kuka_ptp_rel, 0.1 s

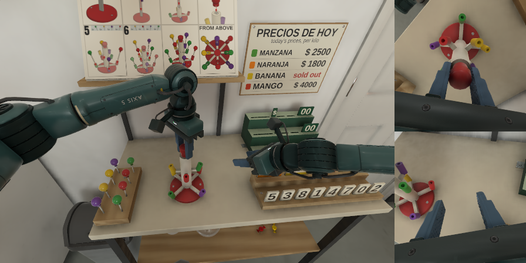R joints 105 67 -120 130 -139 36 58, 474 -184 136, 66 39 -64, 51 -86 0, 52. L joints 92 12 -83 81 -90 98 -165, 480 -1 175, 0 0 -100, 82 58 0, 30. Torso joints 375. Base. Head -5 35. Camera 117 -7 500, 81 -7 -58, -8 -100 0

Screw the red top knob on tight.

L: PTP_REL {A1 0.01, A2 -0.07, A3 -0.02, A4 -0.15, A5 0.06, A6 0.09, A7 -0.38}
L: GRIP(43.3)
